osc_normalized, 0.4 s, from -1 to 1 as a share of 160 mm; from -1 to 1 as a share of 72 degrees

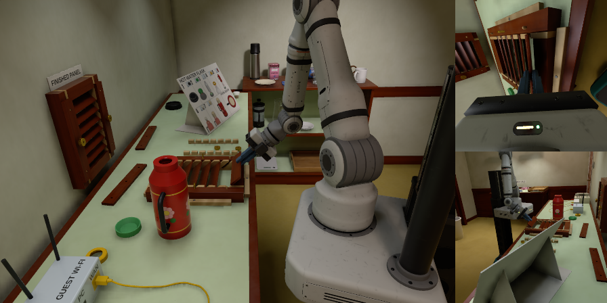R 401 -240 876, 71 21 -67, -65 -19 -74, 6. Base. Camera 107 694 1401, 31 -84 -44, -94 -33 -3

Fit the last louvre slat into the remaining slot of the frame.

[0.038, 0.010, -0.040, 0.004, -0.003, -0.001, 1.00, 0.000, 0.000, 0.000]
